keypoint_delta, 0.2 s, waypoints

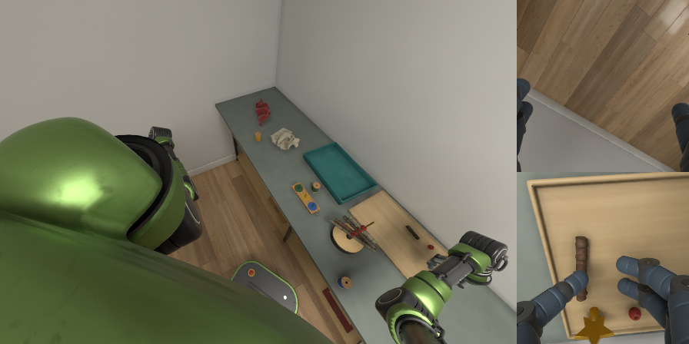R 721 792 62, 2 100 7, -49 -6 87, 26, tips 0 -22 146, 12 21 146, -12 21 146. L -486 783 526, 0 100 0, -53 0 -85, 126, tips 0 75 145, 12 -74 147, -12 -74 147. Base. Camera 876, 0 83 56, 100 0 0

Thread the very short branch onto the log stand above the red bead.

R535526493490499484499501498t500501499i500500500m500499500 L500500499 B500500500
